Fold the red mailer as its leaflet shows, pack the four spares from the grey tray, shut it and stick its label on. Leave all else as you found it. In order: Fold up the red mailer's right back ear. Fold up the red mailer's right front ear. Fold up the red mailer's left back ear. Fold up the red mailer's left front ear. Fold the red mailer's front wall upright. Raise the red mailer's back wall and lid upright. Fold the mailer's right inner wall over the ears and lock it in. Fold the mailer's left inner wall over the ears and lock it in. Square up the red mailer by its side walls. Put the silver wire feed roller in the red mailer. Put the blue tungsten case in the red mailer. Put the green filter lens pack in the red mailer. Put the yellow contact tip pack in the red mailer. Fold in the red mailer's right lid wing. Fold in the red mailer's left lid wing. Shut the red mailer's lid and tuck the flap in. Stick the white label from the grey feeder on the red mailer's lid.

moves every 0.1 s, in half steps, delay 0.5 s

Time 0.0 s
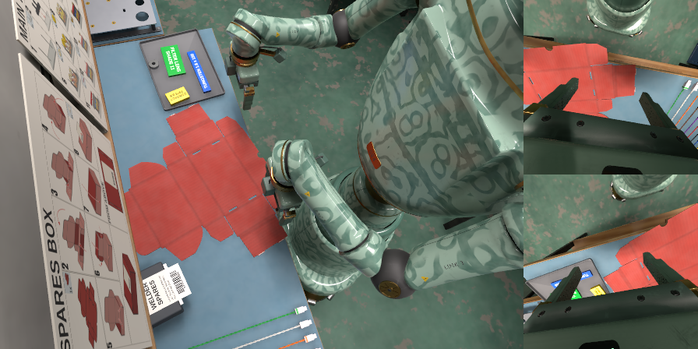C566 R507716409500600500527501404110e571682436 L530713329499600500527500404110e582677283

hold
B499498500
B497493501
B494486503
B491479504
B489472504
R501500503 B487468505
B485464506
B484462507
L502498501 B484461507
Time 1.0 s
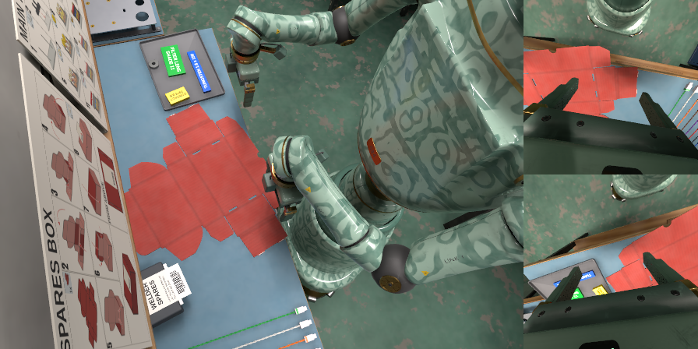C566 R508715412500600501528501404110e571682439 L531713333499600500527500404110e583677286

B484461507
B484463506
B485466506
B488470505
B490475504
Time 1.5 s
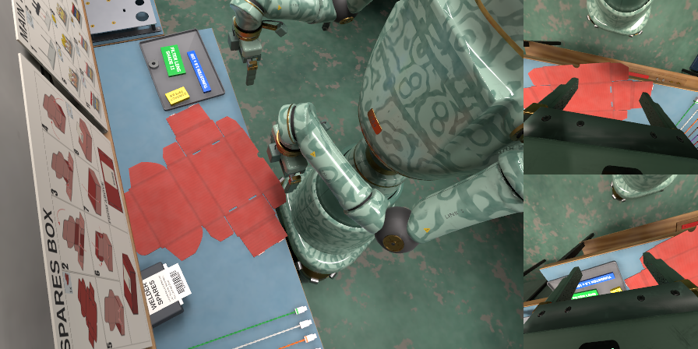C566 R509716430500600500530501405110e572682457 L533713351499600500529500404110e587677304

B492481503
B495488502
hold
hold
hold
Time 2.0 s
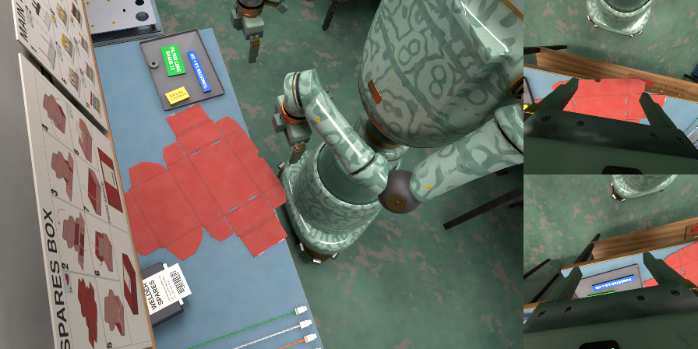C566 R510716448500600500532500405110e572682477 L536713370499600500531500405110e590677324

hold
hold
hold
R499500502502498501500
R492500509508494506500
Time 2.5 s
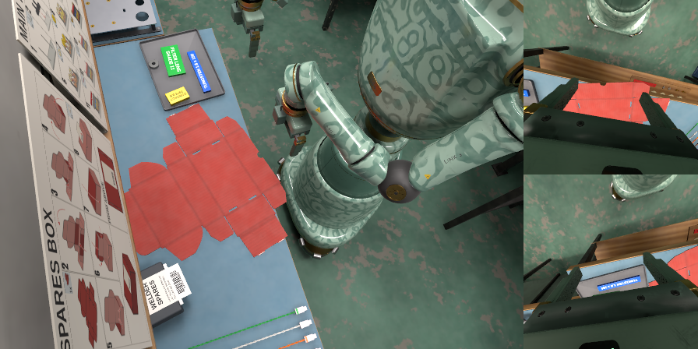C566 R509716452500600500532501405110e572682482 L536713374499600500532500405110e591677330

R479498520515488510500
R467496531523480516500
R458492541532472521500
R446482548541466525500e488492514
R435468553553460529500e484490516
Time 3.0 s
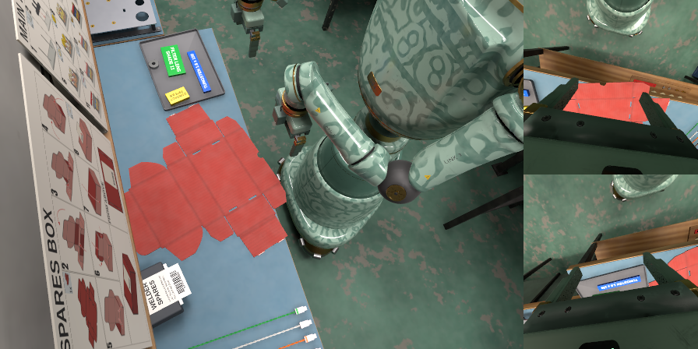C566 R509716452499600502533502406110e572682482 L536713374499600500532500405110e591677330

R424454555564452531500e482486519
R417434552573444532500e482484524
R413412543584440533500e482480527
R414388524596436533500e480478530
R417368497609432532500e479474532
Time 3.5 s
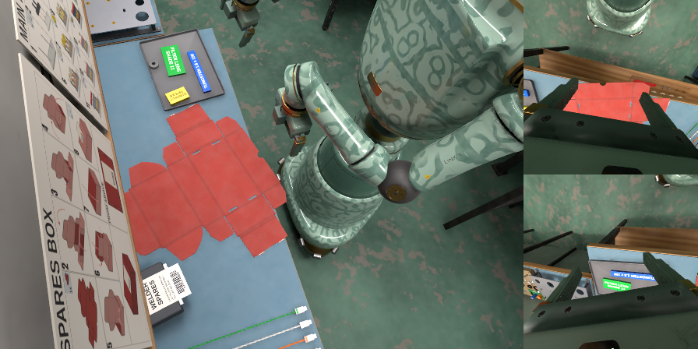C566 R498713463478594528551535422110e569681485 L536713374499600500532500405110e591677330

R429362462618434529500e478474529
R444368426620438526500e475474522
R456386398618440522500e474476517
R463410379611446517500e473480508
R468432365606454514500e468484498
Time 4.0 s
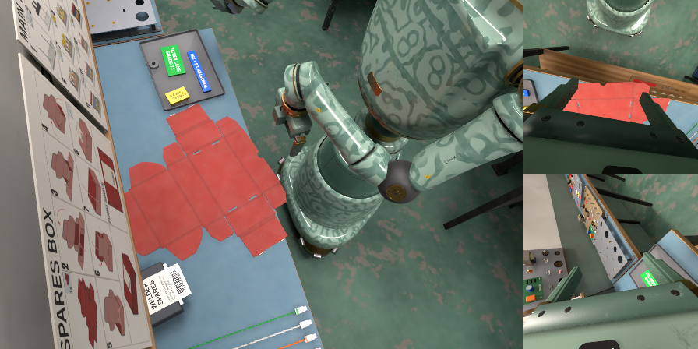C566 R475690473431544558556583504110e564676492 L536713374499600500532500405110e591677330

R474448360604458514500e466486489
R482462355601458518500e466484489
R494476351604460522500e465482488
R508490351605460527500e463482487
R521504355605460534500e465480488
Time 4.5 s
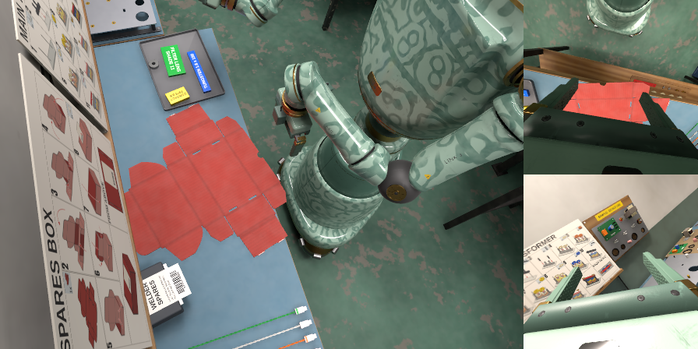C566 R462660449404479521515529595110e557670496 L536713374499600500532500405110e591677330

R528518365605458542500e466478487
R538532376603456548500e466474487
R547546391600454553500e465474488
R550558411596452555500e466474487
R551568431592452557500
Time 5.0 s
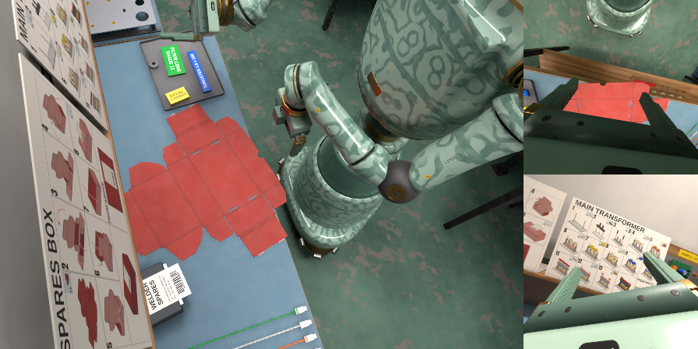C566 R459654410413470460487437577110e547666492 L536713374499600500532500405110e591677330

R551574450588448559500
R547580474583444559500
R543580493580442556500
R534578513574440555500
R526574532569440551500
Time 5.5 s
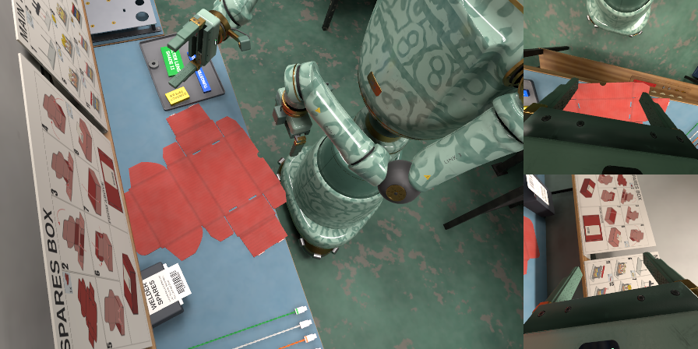C566 R470666381448498414515401493110e538660488 L536713374499600500532500405110e591677330

R521568548565438546500
R512560561563438542500
R505550568559440537500
R499540574555442532500
R494530578553444526500
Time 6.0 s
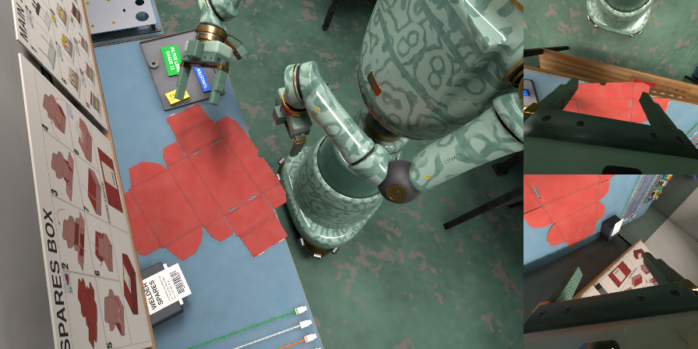C566 R481687378483548414575449457110e531653485 L536713374499600500532500405110e591677330

R489520577550446522500e485478487
R486512575545450519500
R485506572540454515500
R484500566537460510500
R485496558532466507500
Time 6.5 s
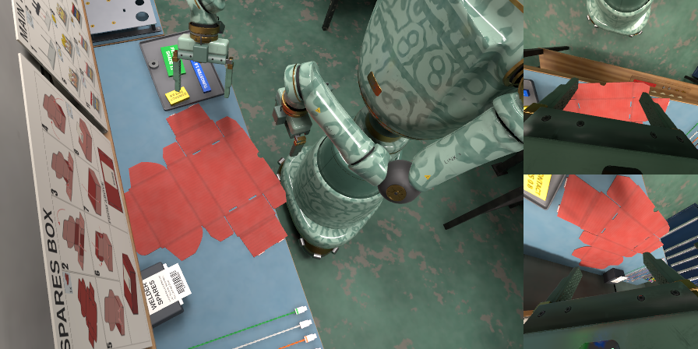C566 R482701395499584446600498494110e525645483 L536713374499600500532500405110e591677330

R486492549525472505500
R488490543521476505500
R491492535518482502500
R493494524513488502500
R495496514509492501500
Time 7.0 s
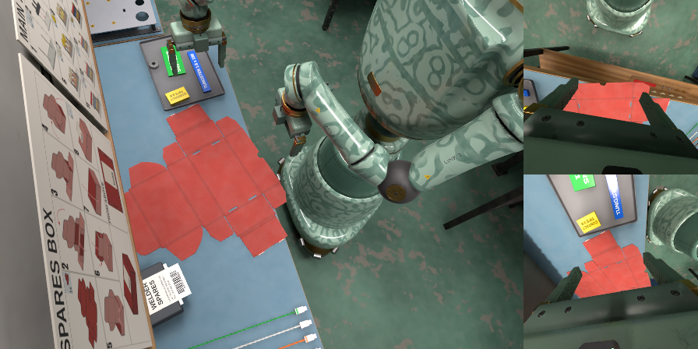C566 R479703414501598482592505538110e521639481 L536713374499600500532500405110e591677330

hold
hold
hold
hold
hold
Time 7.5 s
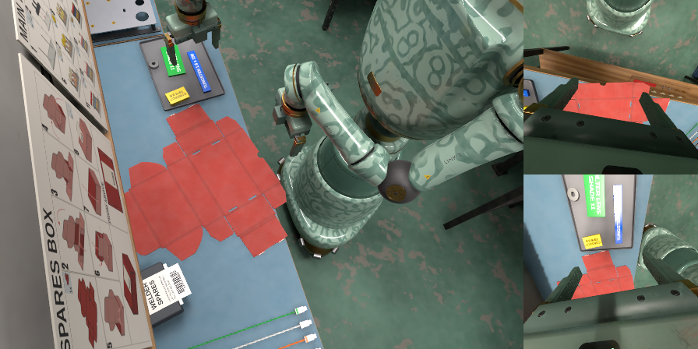C566 R476702424500600499584500554110e520635480 L536713374499600500532500405110e591677330

R501498498
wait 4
R502498501e502508501 L500498500
Re501510503 Le495506497
Re498510503 Le492510494
R500498500e495510504 Le490512493
Re494510506 Le487514491
Re494512506 L500498500e483514489
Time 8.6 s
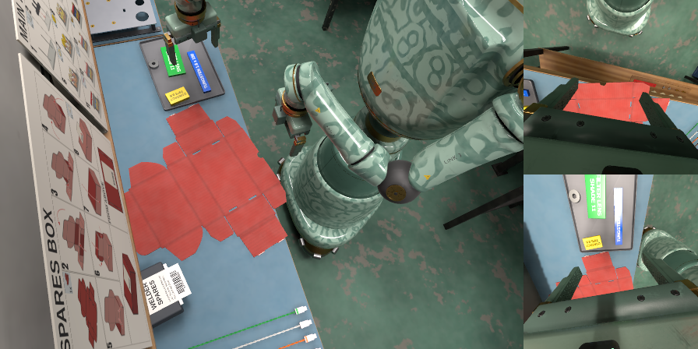C566 R476701424500600500583500555110e520635480 L536713374499600500532500405110e591677330

Re493514507 Le478514485
Re493516507 Le473512479
Re493518507 L500498500e469512474
Re490518508 Le466508472
Re490518508 Le461506472
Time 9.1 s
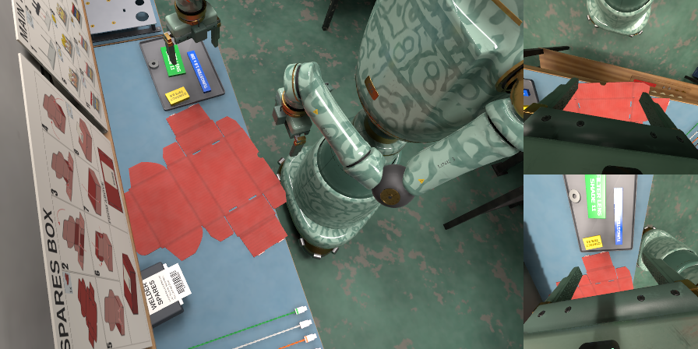C566 R476701424500600500583500555110e519638481 L536713374499600500532500405110e589680329

Re490520508 Le460504470
Re490520508 Le460502470
R500496500e489520505 L500498500e460502473
Re489520505 L500498500e461502476
Re489520505 L500498500500500500500e462500477
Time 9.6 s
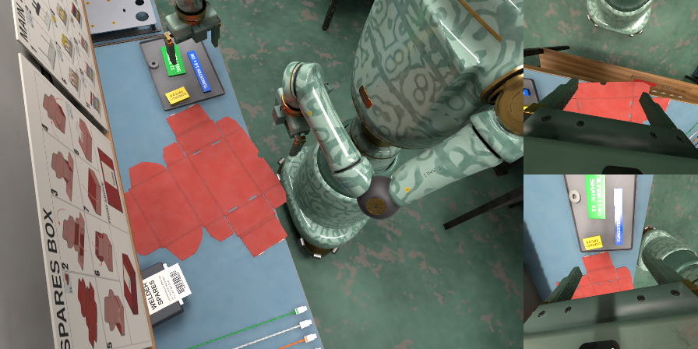C566 R476701424500600500583500555110e517642483 L536712374499600500532500405110e581683323

Re489520505 Le463500480
Re489518505 Le463500483
Re488520504 L500500500e463500483
Re488520504 Le465498484
R500500500e488520504 Le466498487
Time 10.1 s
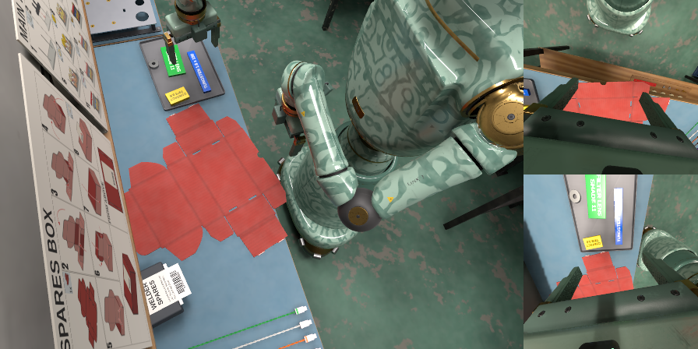C566 R476701424500600500583500555110e514648485 L536712374499600500532500405110e571684316

Re489518502 Le467500488
R502500501e489518502 Le469500489
Re489518502 Le471500490
Re489518502 L500500500e471500493
R500500500e489516502 Le471502493
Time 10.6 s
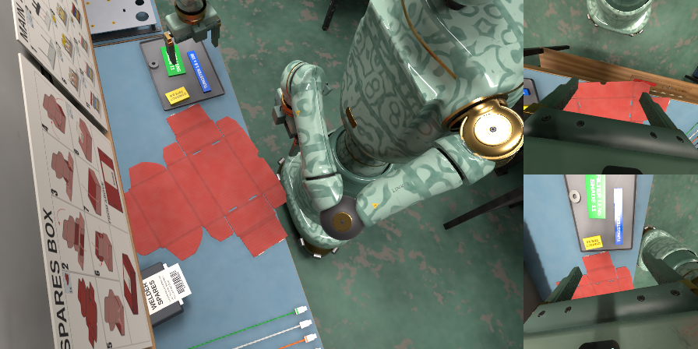C566 R476701424500600500583500555110e512653486 L536712374499600500532500405110e561684311

Re490514501 Le477502494
Re491512499 Le482500495
Re494508498 Le488500497
Re496508499 L502502501e489502498
R500502500 Le492502497
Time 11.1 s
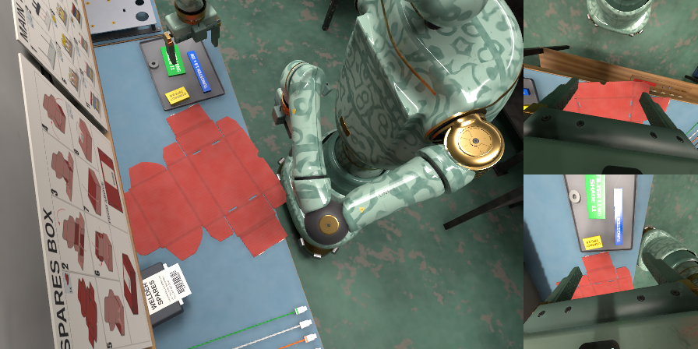C566 R476701424500600499583500555110e509658487 L536713374499600500532500405110e552684309

hold
R502500501502500501500
hold
hold
hold
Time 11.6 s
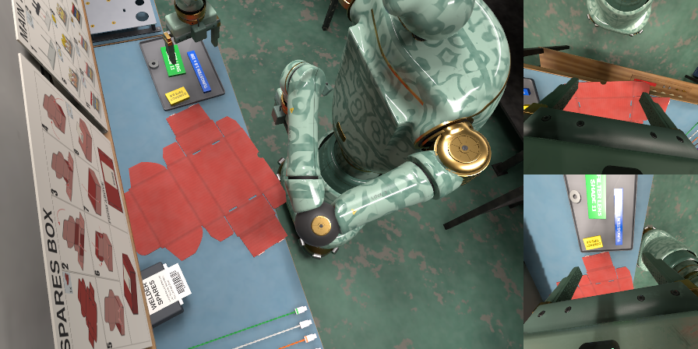C566 R476701424500600499583500555110e507661487 L536713374499600500532500405110e548684308

R492518480 L490510483500516500500e507508483
R484534460500500500492 L481520468500532500496e516514470
R477542448 L477526458500540500500e521516466
R479542449500500500484 L476524460500540500476e522514467
R481542453 L478524461500540500500e523514470
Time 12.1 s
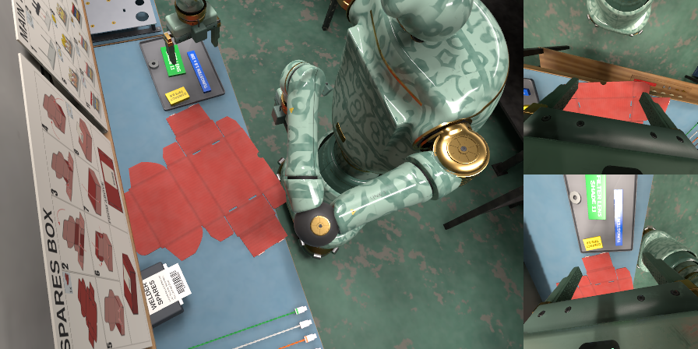C566 R476701424500600500583500555110e507661487 L536713374499600500532500405110e547684308

R479542452497500501479 L478524461500538500479e522512471
R479542452 L478524461500538500500e522510474
R479540452499500502480 L478524461500540500480e522516478
R479538452 L480522462500540500500e521516480
R480542451500500500480 L478524461500538500480e520520485
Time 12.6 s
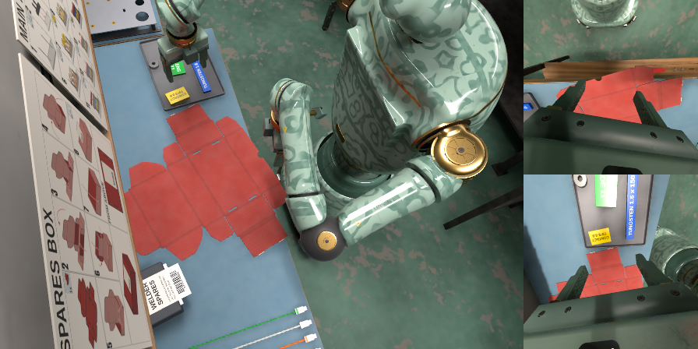C566 R471711413501600501583499555086e503666478 L531718365500600500502500400086e551687301

R479540452 L477522463500538500500e521528490
R480540455499500502484 L479524464499540502482e522530493
R481536456 L480524462499540502500e520524492
R484532460499498502492 L478524461500538500495e518516491
R485528466 L477522463500538500500e516518494
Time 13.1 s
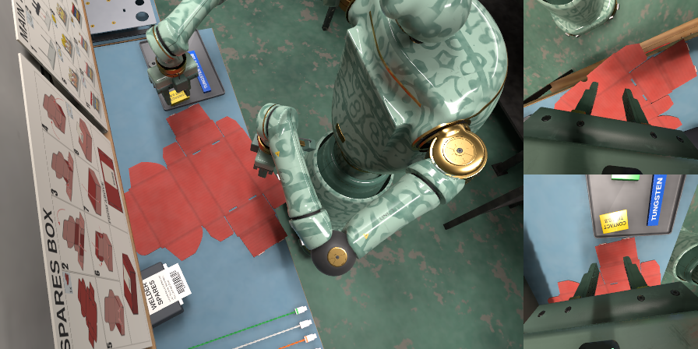C566 R465722400501600500583499555030e500674464 L525724355500600501466501406030e557691294

R486524471 L479522464500540500500
R490520476 L479522464499538502500e516522498
R492516480 L481520468499534502500e512514496
R495510487 L489512481500522500500e507506497
L497504493
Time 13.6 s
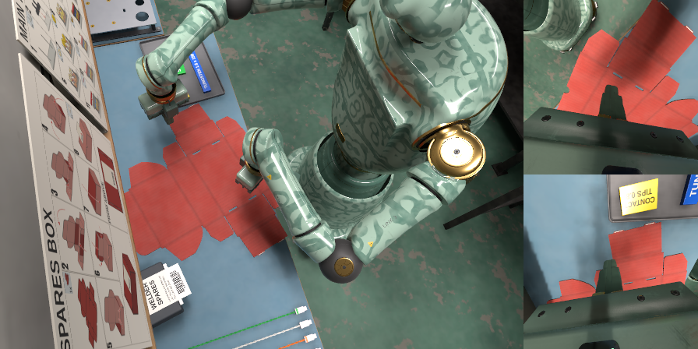C566 R459732389501600500583499556000e500679449 L518731344500600501435501424000e562697292

hold
L502498501
hold
hold
hold
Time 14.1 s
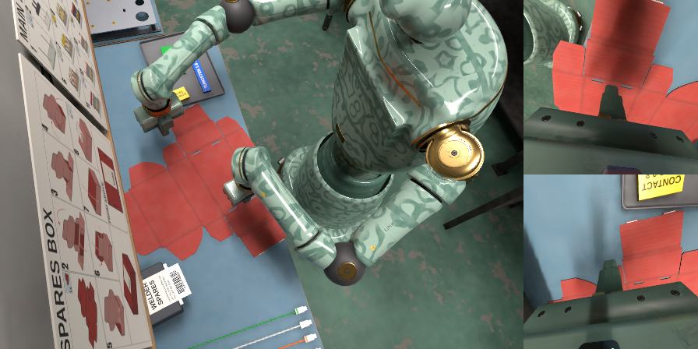C566 R457737383501600500583499556000e502681440 L513736337501600501416501445000e566701291

hold
hold
L502498501
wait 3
R513506480 L485508522500500500528
R527514460 L469518542500500500540
R528518459 L467520545500500500540
R522518467 L475518536499498502540
R516516477 L486520524499498502529
R509518490 L494522513
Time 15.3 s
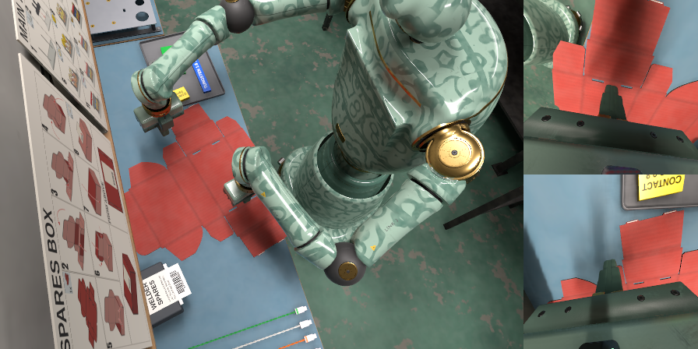C566 R457737384501600500583500556000e502681440 L514736337500600500417501445000e566701291

R504520498 L498522506e509526516
R503520499 L501522503
R501512498 L500514500
L501512498501502498500
R504508501500506500500 L500512493501506498500
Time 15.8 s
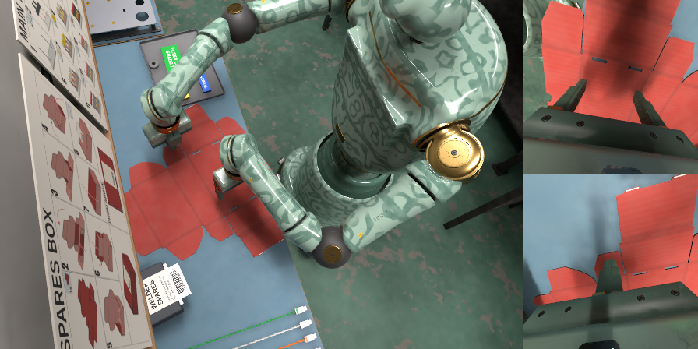C566 R463741375501600500583499556000e504684433 L507741346500600500417500444084e560704301

R509508501500512500500 L498512484501512498500
R513508502501514498500 L498512477501516498500
R516508501501514498500 L498512474499516497500
R517508500501514498500 L498512474499514497500
R517508500501514498500 L498512474499514497500
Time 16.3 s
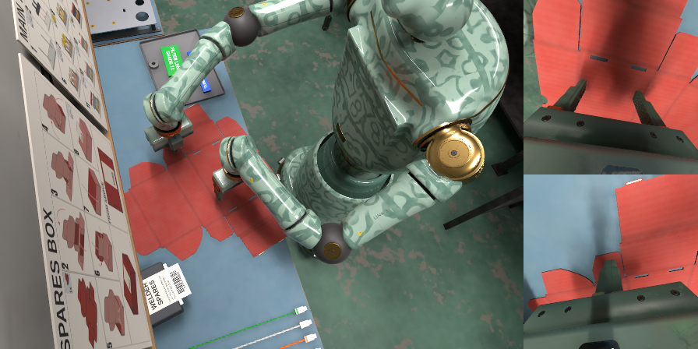C566 R463744374500600500583500556000e505685433 L506744347499600500417500444084e561708303

R517508500501514498500 L498512474501514498500
R517508500501514498500 L498512474501514498500
R518508498501512498500 L496512473499514497500
R518504498501512498500 L497512476499514497500
R513488499 L498512484
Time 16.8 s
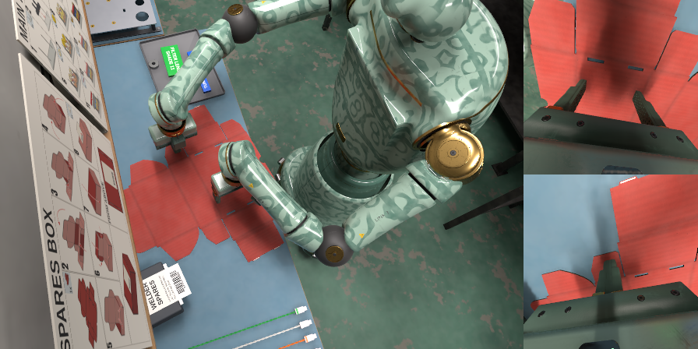C566 R465744375500600499589501545000e504686435 L506744343499600500411499454084e562708302

R506472499
R498474499
L502512494
hold
hold
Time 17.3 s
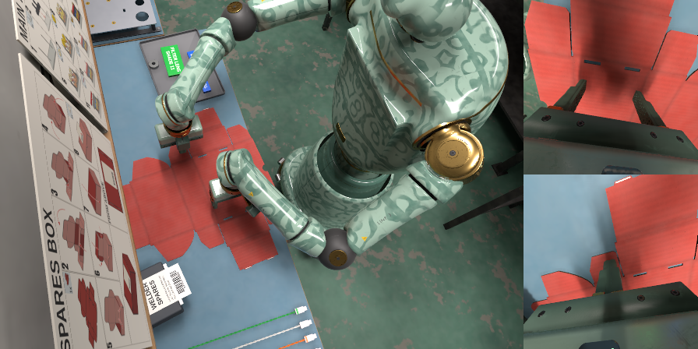C566 R469744375500600500594501534000e503686438 L505743338499600501406499467084e564708300

hold
hold
R498500499
hold
hold
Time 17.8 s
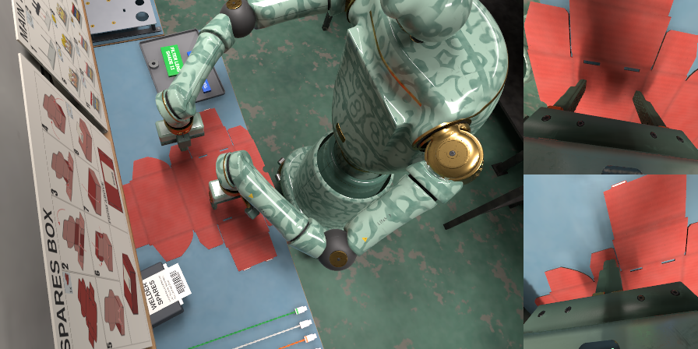C566 R470740374500600500594500533000e503684438 L505744337499600501405499467084e564708300

hold
R489504512500514500500 L502518497
R480506525500526500500 L502524497
R478506529500532500500
R480508525500534500500
R482510524500534500500
R484512520500534500500
R489518512500532500500
R494522501501528498500
R502516487501516498500
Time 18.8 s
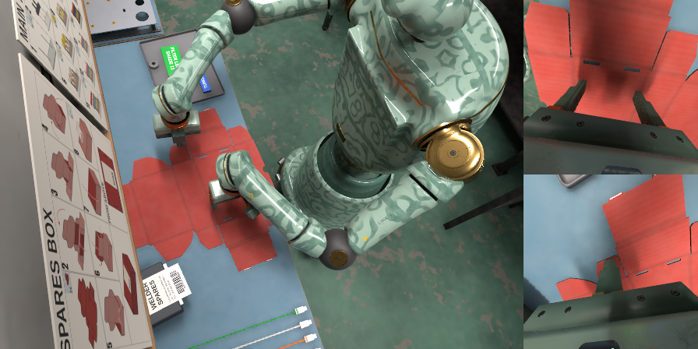C566 R467741379500600500598500518000e502684441 L505744337499600501405499467084e564709300

R508506477500506500500
R506498480
R505494486
R503494488
hold
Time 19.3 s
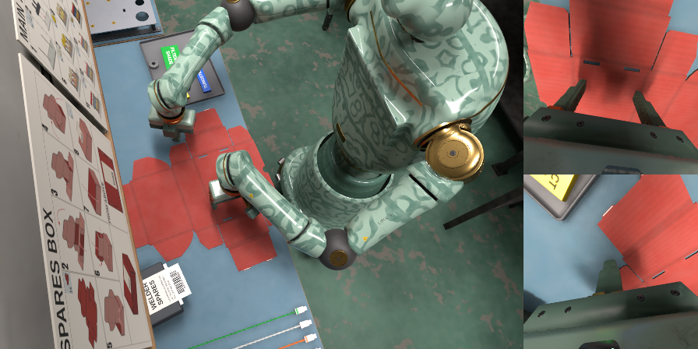C566 R464745383500600500599500487000e502685444 L505744337499600501405499467084e564708300

hold
R505488486
R505476482
R508466477
R510462471497496498500
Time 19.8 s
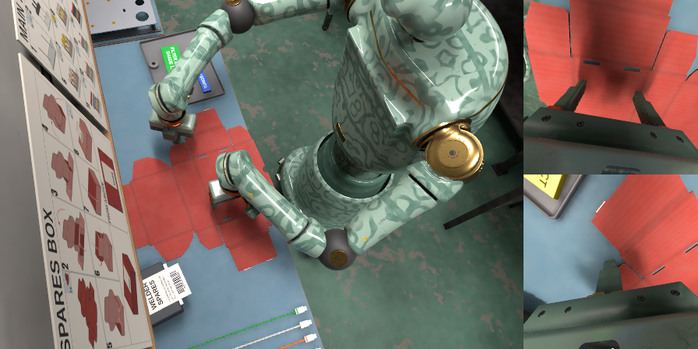C566 R465744382500600501599500484000e502685442 L505744337499600500406499467084e564708300

R516466462497484498500 L503524499
R519472455498470499500
R522488445498464499500
R523500441498462499500
R522510445498462499500 L504524498499502497500
